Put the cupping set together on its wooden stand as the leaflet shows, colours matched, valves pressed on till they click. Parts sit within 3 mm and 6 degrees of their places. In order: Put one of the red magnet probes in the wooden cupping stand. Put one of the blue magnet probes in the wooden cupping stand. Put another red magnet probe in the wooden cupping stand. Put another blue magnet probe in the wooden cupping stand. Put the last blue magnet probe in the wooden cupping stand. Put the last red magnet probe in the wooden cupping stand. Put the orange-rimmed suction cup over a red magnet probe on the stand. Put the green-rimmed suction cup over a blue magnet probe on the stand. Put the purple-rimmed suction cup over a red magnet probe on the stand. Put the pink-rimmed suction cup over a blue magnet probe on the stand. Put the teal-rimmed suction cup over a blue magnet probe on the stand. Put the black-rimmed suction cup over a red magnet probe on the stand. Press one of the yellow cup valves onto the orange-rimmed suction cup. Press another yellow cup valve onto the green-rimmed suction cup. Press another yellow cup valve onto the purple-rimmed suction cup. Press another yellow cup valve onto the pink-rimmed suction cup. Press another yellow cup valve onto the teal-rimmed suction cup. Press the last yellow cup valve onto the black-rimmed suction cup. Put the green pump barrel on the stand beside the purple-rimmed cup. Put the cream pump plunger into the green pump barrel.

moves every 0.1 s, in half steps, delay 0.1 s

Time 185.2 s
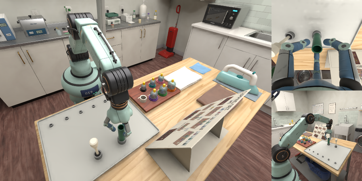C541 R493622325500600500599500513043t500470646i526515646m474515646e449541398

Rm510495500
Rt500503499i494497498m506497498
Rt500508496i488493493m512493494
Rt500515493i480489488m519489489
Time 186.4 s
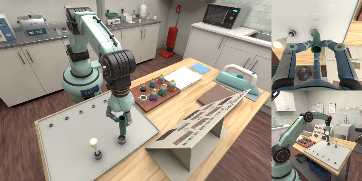C541 R495609330500600500599500512024t500480645i517509646m482510646e448535403

R540482591500500500500t500512495i486492493m515491492
R542490595t500514493i484491491m517490490
R542494595t500515493i482490490m519488489
R540498595
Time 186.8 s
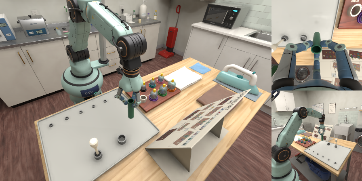C541 R504604350500600499599500513024t500479646i517509646m482510646e447526415

R540498595t500515493
R540500595m519489489
R542502595
R540506591
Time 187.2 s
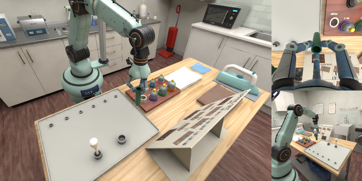C541 R513604371500600499599500513024t500480646i517510646m482510645e447521425

R534512582
R525518557
R515522534500500500500
R506516515
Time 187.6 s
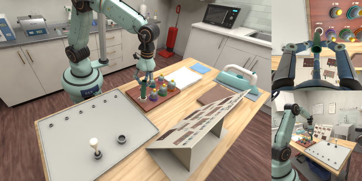C541 R520607388500600499599500513024t500480645i517510646m482510645e448519430

hold
R500500500502500500500
hold
hold
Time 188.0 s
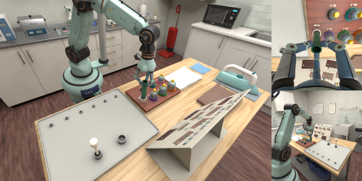C541 R521609390500600499599500513024t500480645i517510646m482510645e449519430

R500506498502500502500
R500514498
R500518498i483489490
R500520500
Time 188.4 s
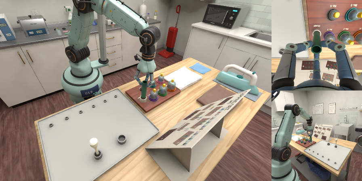C541 R521610390499600500599501513024t500480645i517510646m482510645e450520430

R500526500
R500532500
R500530500
R500522500
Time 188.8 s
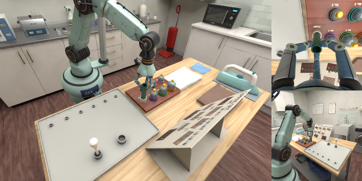C541 R521616390499600501599501513024t500480646i517509646m482510645e451521429

hold
R500504500
hold
R500500500
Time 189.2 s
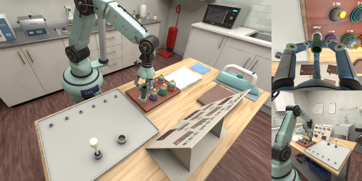C541 R521619390499600500599501513024t500480646i517509646m482510645e452522428

Rt500512495i487492493m514491493
Rt500504498i495497498m505497498
Rt500499500i501500500m499500500
Rt500497500i503501500m498502500
Rt500495500i504502500m496502500
Rt500491500i508505500m493504500
Rt500493501
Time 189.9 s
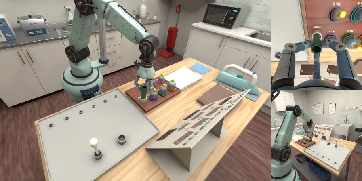C541 R521619390499600500599501513030t500476646i520511646m480512646e452522428

Rm496503501
R500496500i502502501
R500478500
R497458494t500501500m501500500
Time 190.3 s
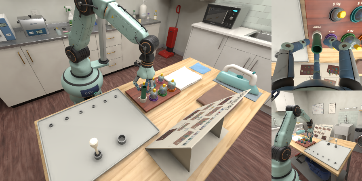C541 R521618390499600500599501513045t500469647i526515646m474515647e452522428

R479446471t500505498i495497498m505497498
R463444441t500501500i499499500m501499500
R450458419
R444478409m498501501
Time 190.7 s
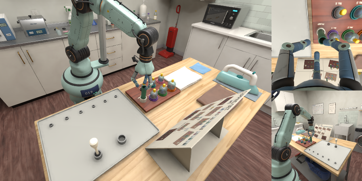C541 R517608383499600500599500513039t500472646i524514646m476514646e448519428

R442490408
R442496408
R439498404
R439500402
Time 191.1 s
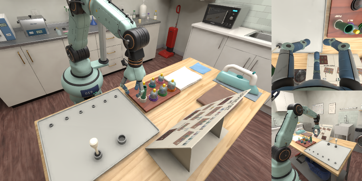C541 R504605363499600501599500513043t500470647i525515647m475515647e445521422

R442502406
R442502406
R442500406
R442500406
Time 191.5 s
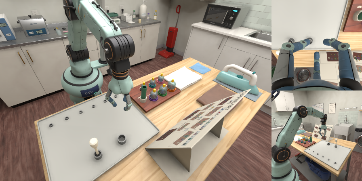C541 R491605342499600501599501513043t500470647i525515647m475515647e443526412

R440502406498500498500
R440504406
R442508408
R447516415
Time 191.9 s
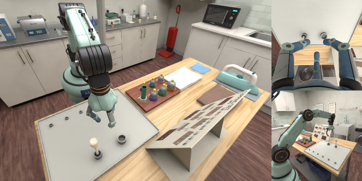C541 R478605322500600501599500513043t500470647i525515647m475515647e441534400

R462524437
R476528463
R492518485
hold
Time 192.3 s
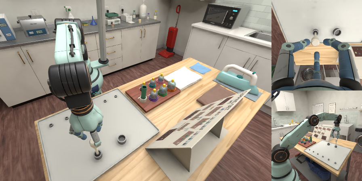C541 R469609308500600501599500513043t500470647i525515647m475515647e439545389

hold
hold
hold
R500516500
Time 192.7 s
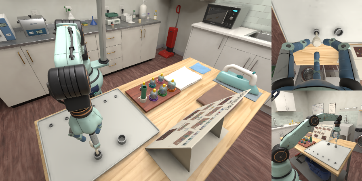C541 R469610307500600500599500512043t500470647i525515647m475515647e439545389

R498532500
R500532500
R500524500
R500514500
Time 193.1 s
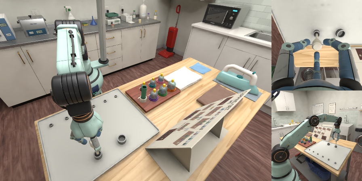C541 R469616307500600500599500512043t500470647i525515647m475515647e439546389

hold
R500500500
Rt500506500i495497500m505497500
Rt500503499i498499499m502499499
Rt500507498i490495497m509494497
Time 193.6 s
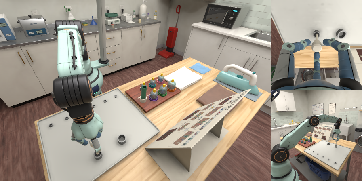C541 R469617307500600500599500512038t500473647i524513647m476514647e439546389

Rt500505500i496498500m504497500
Rt500503501m502499501
Rt500502501i503501501m497502501
Rt500503499i495497498m505497498
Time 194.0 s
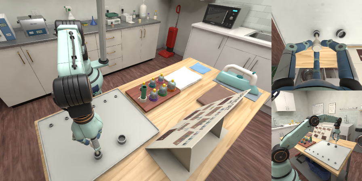C541 R469617307500600500599500512029t500478646i519511646m480511646e439546389

Rt500511495i485491493m515491493
Rt500516492i478487488m523487488
Rm521489489
R500498500i480490489
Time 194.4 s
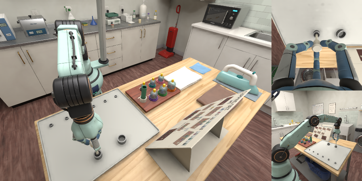C541 R469617307500600500599500512024t500480645i518509645m482509645e439546389

R500484500
R500466500
R500442502
R503420506
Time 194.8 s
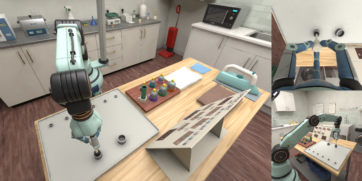C541 R469612308500600500599500512024t500480645i518509645m482510645e439545389

R508406515
R516400526
R527408543
R535418560
